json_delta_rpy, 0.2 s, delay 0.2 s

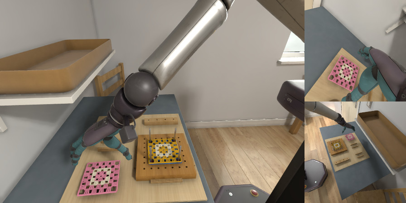R 721 63 917, 2 -4 -100, 100 5 2, 96, tips 15 -25 116, 21 118 116, 4 119 117, -13 119 115, -28 115 94. Base. Camera 591 362 1263, -3 -87 -49, -100 4 -1

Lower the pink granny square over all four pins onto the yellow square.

{"arm": {"position": {"x": 2.4, "y": 0.0, "z": -8.9}}}
